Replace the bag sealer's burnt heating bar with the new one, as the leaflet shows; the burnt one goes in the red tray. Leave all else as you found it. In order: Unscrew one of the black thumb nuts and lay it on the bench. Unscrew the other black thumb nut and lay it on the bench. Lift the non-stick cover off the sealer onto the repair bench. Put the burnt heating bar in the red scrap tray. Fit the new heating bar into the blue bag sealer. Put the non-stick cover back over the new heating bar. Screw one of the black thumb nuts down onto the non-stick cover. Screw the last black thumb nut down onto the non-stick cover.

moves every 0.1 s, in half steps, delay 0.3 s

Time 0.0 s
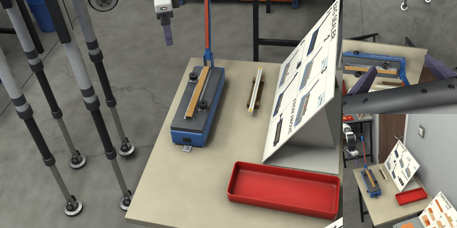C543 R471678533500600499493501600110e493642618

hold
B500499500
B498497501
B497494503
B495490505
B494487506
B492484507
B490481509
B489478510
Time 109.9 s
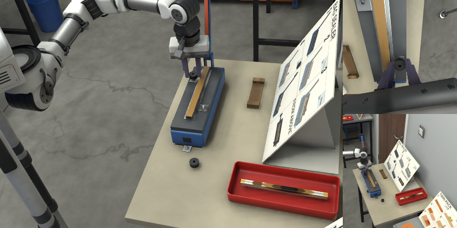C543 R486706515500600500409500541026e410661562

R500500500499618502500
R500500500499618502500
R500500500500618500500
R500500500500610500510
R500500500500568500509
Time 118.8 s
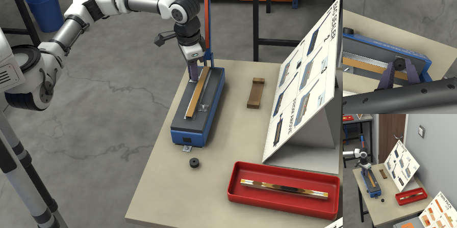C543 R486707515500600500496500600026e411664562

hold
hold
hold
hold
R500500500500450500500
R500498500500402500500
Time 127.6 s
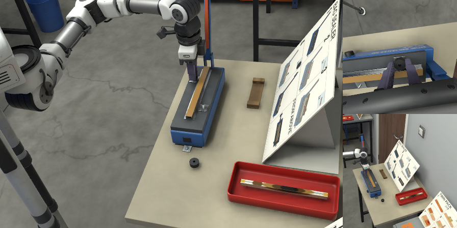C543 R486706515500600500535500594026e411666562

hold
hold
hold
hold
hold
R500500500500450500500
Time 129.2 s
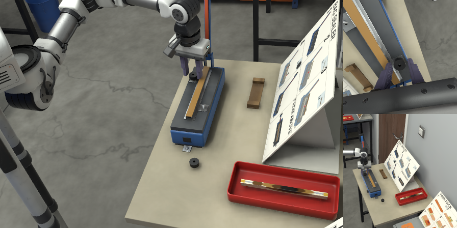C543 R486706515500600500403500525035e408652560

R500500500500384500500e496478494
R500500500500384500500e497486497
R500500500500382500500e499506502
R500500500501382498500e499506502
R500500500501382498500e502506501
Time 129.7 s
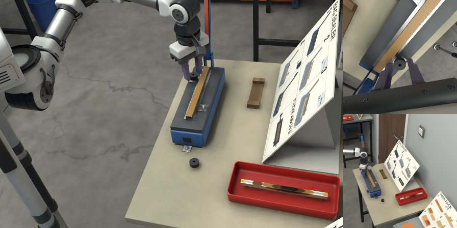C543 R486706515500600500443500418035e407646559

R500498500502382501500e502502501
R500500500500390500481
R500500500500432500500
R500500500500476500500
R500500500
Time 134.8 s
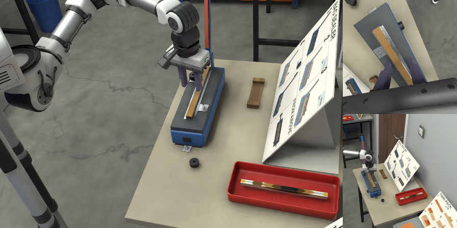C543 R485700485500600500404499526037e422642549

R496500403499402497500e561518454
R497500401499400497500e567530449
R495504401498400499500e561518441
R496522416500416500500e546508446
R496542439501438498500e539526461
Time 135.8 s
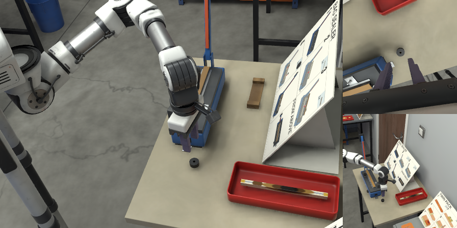C543 R483710444500600500460500408037e447650527

hold
R500520500
R500540500
R500550500
R502548501
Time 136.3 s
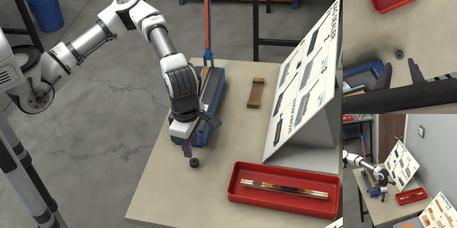C543 R483712444500600500460500408037e448652527

R500540500
R500528500500500500479
R500514500
hold
hold
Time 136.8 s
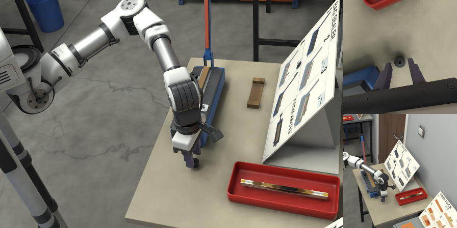C543 R483724444500600500459500409037e449657528

hold
hold
hold
hold
R500480500500480500500
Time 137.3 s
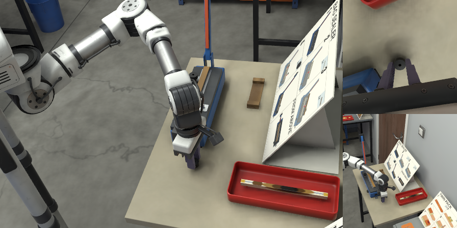C543 R483725444500600500460500409026e449657527

R500458500500458500500
R500436500500438500500
R501424503500424500500
R502420507500414500500e485462501
R504424514500410500500e487478506
R510442533502406501500e481484519
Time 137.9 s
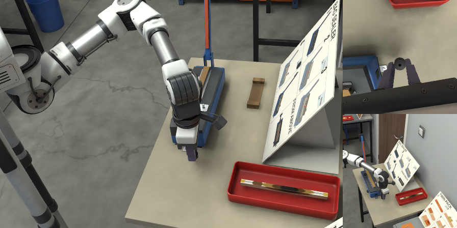C543 R483710444500600499510499401026e447649527

R513460553502404501500e476496532
R516480574500404500500e466498543
R522494588500404500500e454488547
R524498593502402501500e452488545
R524500593503404499500e461510545
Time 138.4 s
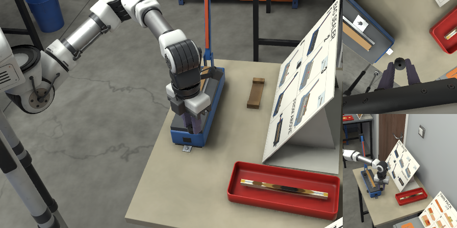C543 R486698456500600499579500439026e440645534

R521504584503410499500e467514539
R518510570500420500500
R510518544500436500500
R505524521500454500500
R502518507502476501500
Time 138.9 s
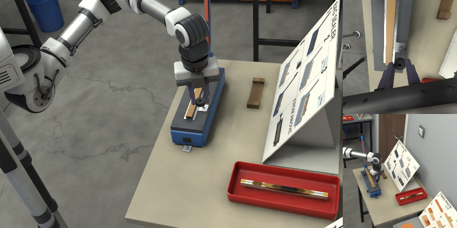C543 R492699480500600500597500526026e430645545

hold
hold
hold
R500502500
R500506500
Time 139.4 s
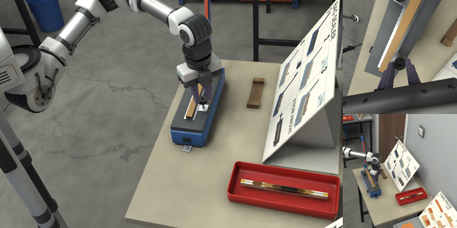C543 R492702482500600500591500541026e429645546

R500508500
R501510498
R501510498499500497500
R500510500
R499508502
R500508500
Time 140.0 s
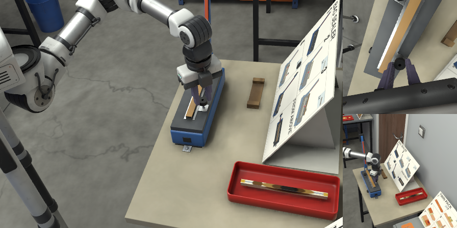C543 R492704481500600500591500540026e429646546

R500506500
hold
hold
R500504500499550502500
R500502500499600502500
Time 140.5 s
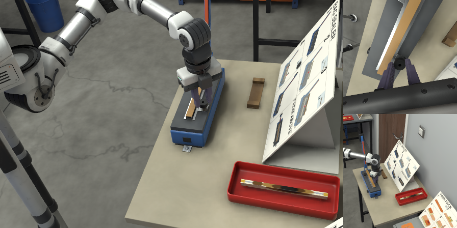C543 R492705482501600500591499541026e429646546

R500502500500618500500
R500502500500618500500e511536504
R500502500499618502500
R500502500499620502500
R500502500500620500500
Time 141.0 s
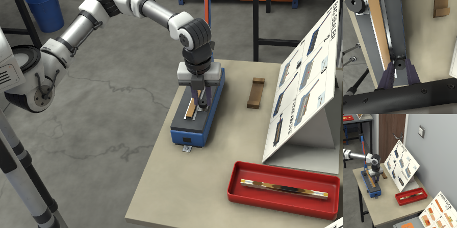C543 R492705482500600500593500462026e430653547

R500502500500620500500
R500502500500620500500
R500502500500618500500e509528499
R500502500500618500500e505510498
R500502500499620502500e501490496
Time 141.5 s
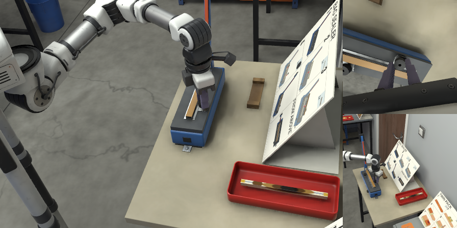C543 R492706482500600499506499400026e432659548

R500502500500620500500
R500502500500618500500
R500502500499618502500e501496498
R500502500499618502500
R500502500500618500500
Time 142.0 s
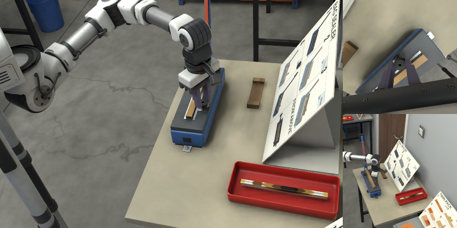C543 R492706482500600500408500460026e432662548

R500502500502618501500e504512499
R500502500501618503500e499484497
R500502500499620502500
R500502500499620502500
R500502500502618501500
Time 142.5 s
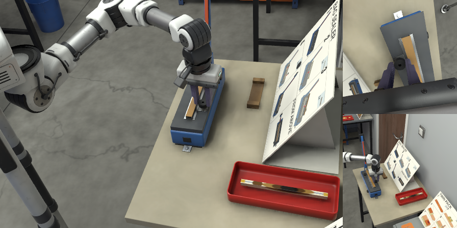C543 R492706482500600500424500565026e432661548

R500502500502618501500e498488499
R500502500500618500500e496482499
R500502500502618501500
R500502500502610501510
R500502500499570502500
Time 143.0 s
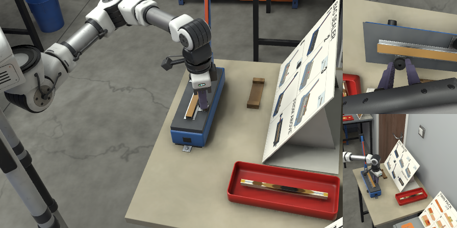C543 R492706482501600500525500597026e432661548

hold
R500500500500504500500
hold
hold
R500500500
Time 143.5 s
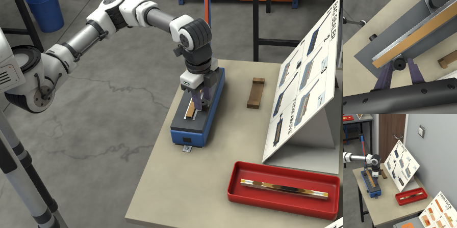C543 R492706482500600500563500578036e433663548

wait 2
R500500500500450500500
R500500500500400500500
R499500502502382501500
R500500500500382500500
R500500500501382498500
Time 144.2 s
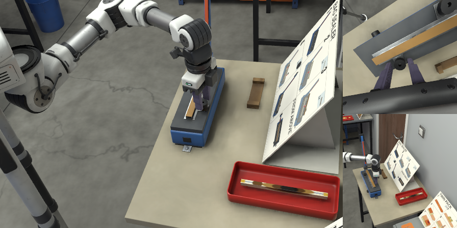C543 R492706482500600500520500598036e432661548

R500500500501380498500
R500500500500380500500
R500502500500382500500
R500500500500382500500
R500500500501380498500
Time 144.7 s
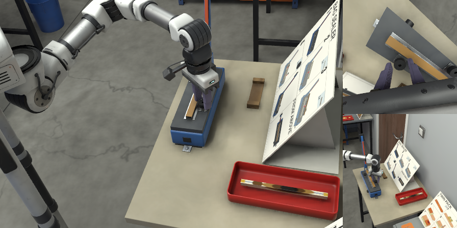C543 R492706482500600500420500560036e431654547

R499500502501380498500
R499500502500382500500e495480496
R500500500498382499500e499502502
R501500498501382498500e499500502
R500500500501382498500e501508503
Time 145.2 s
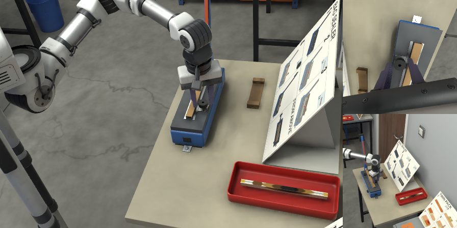C543 R492706482499600500411500454036e429646546

R498500499500382500500
R500502500500380500500e498498499
R500500500501388498484e502508501
R500500500500432500500
R500500500500484500500
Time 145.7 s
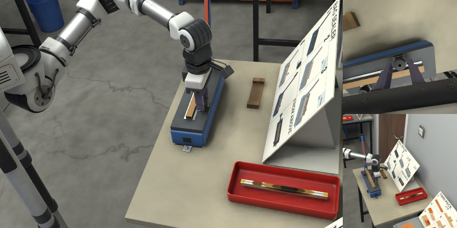C543 R492706482500600500491500400036e429647546

R500500500500546500500
R500500500500594500500
R500500500500616500500
R500500500499618502500
R500500500499618502492
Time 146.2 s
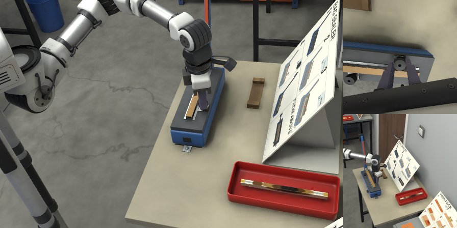C543 R492706482500600500475500403026e430650547

R500500500500620500500
R500500500499620502500
R500500500499618502500
R500500500499618502500
R500500500499620502500
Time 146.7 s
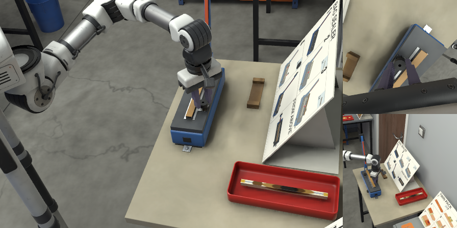C543 R492706482500600500405500470026e432658548

R500500500499620502500e503504499
R500500500499618502500e497492501
R500500500499618502500
R500500500501620503500
R498500499502620501500e501496498
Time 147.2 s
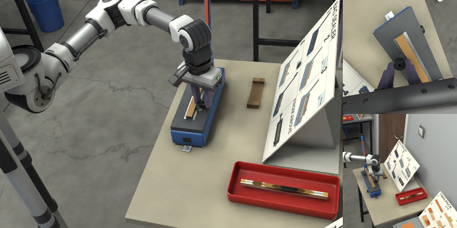C543 R492706482501600500431500573026e432661548

R498500499500618500500e496486501
R500500500499618502500
R500500500501612503510
R500500500500570500509
R499500502500524500500
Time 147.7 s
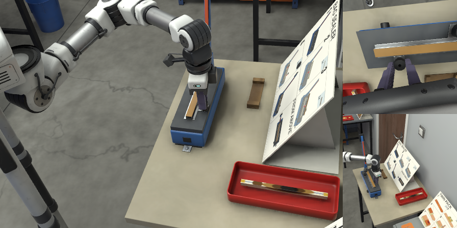C543 R492706482500600500535500594026e432662548

hold
R500500500
hold
hold
hold
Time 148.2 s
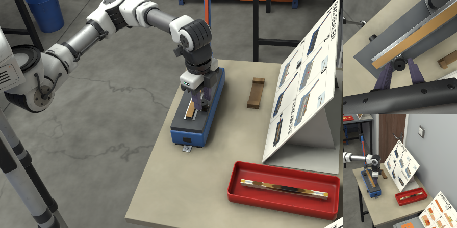C543 R492706482500600500562500578035e433663548

hold
R500500500500450500500
R500500500501400498500
R500500500501382498500
R498500499500382500500
R498500499500382500500
R500498500500382500500
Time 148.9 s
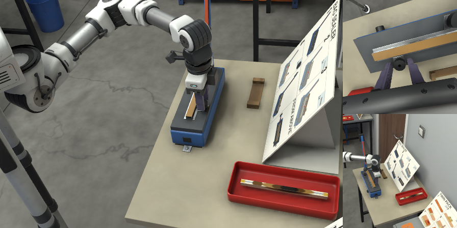C543 R492706482500600500497500600035e432660548

R500500500500382500500
R500500500501380498500
R500500500501380498500
R499500502500382500500
R499500502500382500500
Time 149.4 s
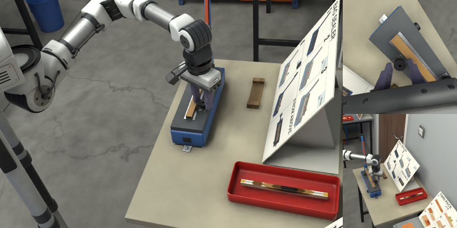C543 R492706482500600501414500551035e430652547

R500500500501382498500e494486498
R500498500501382498500e497500501
R500498500500380500500
R500500500500380500500e499502502
R500500500501382498500e499504504
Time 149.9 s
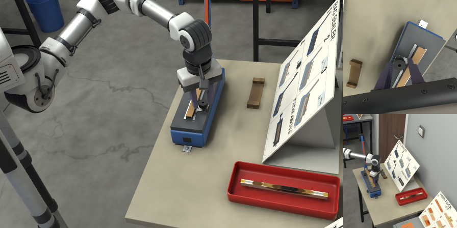C543 R492706482500600500416500445035e429647546

R500502500501382498500e499500502
R500500500501390498485e502504501
R501500498500430500500
R500500500500482500500
R500500500500546500500
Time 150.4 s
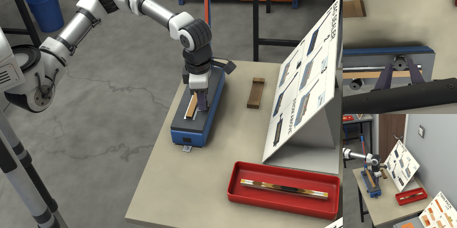C543 R492706482500600500511500401035e429647547

R500500500500596500500
R500500500499616502500
R500498500499618502493
R500498500500620500500
R500498500500620500500
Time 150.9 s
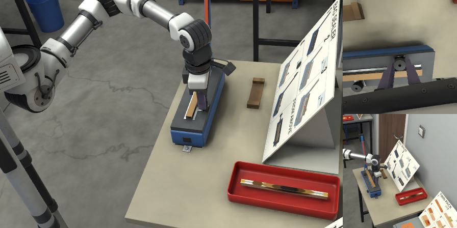C543 R492706482500600500454500411026e430652547

R500498500499618502500
R500498500499618502500
R500498500499620502500
R500498500499620502500
R500498500499618502500e502510501
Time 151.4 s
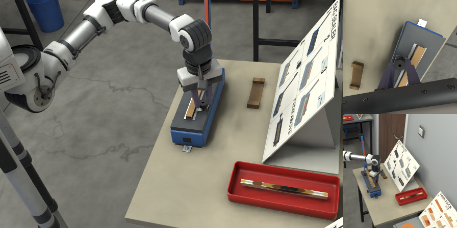C543 R492706482500600501400500492026e432659548

R500498500499618502500e497496501
R500498500499620502500
R500498500499620502500
R498498499500618500500e500500500
R500498500500618500500e496482501
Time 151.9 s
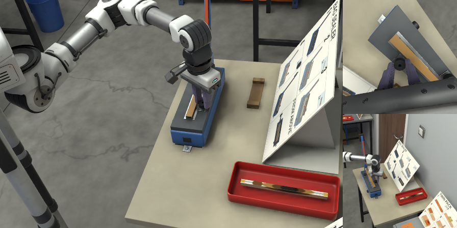C543 R492706482500600500449500586026e432662548

R500498500500620500500
R500498500500612500510
R500498500500568500500
R500498500500524500500
hold
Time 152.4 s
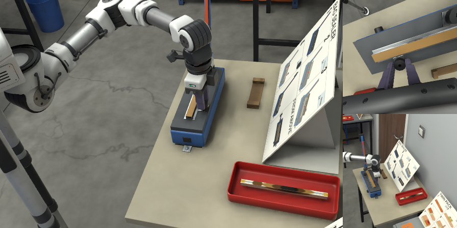C543 R492706482500600500554500584026e433663548

hold
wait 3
R499502502500450500500
R499500502500400500500
R498500499500382500500
R501500498500382500500
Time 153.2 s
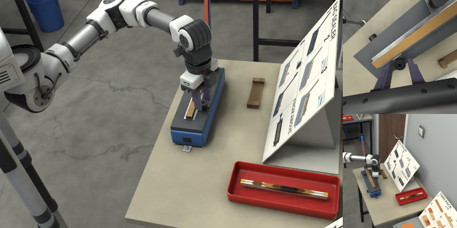C543 R492706482500600500559500581036e433662548

R500500500500382500500
R500498500500382500500
R497500501500380500500
R500500500500380500500
R500500500500382500500
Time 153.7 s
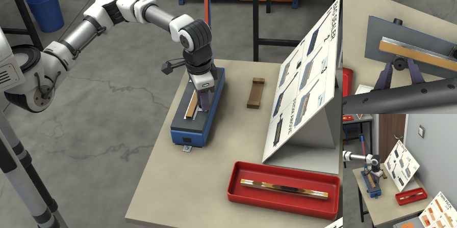C543 R492706482500600500455500589036e431656548

R500500500500382500500
R500498500501382498500
R500500500501380498500e495482496
R500500500500380500500e498498499
R500500500500382500500e500500500
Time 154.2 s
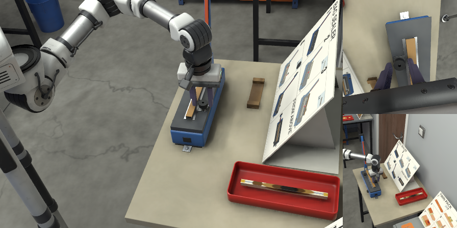C543 R492706482500600500401500487036e429647546

R500498500500382500500e502506501
R500498500500382500500
R500500500501382498500e500502500
R500500500503390499484e501506503
R500502500500430500500
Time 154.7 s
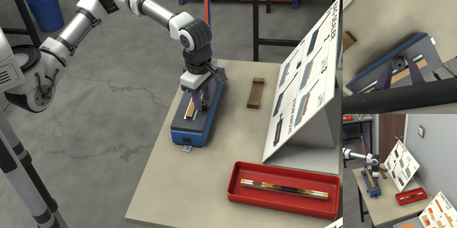C543 R492706482500600499469499405036e429647546

R500500500500482500500
R500500500500546500500
R500500500500596500500
R500500500500616500500
R500500500499618502492
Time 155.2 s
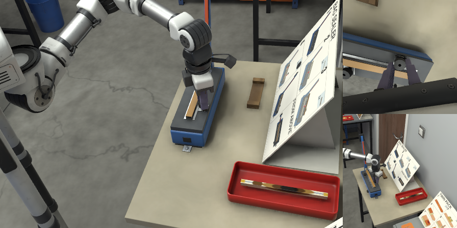C543 R492706482500600500507500400026e429648547

R500500500499618502500
R500500500499620502500
R500500500499620502500
R500500500499618502500
R500498500499618502500
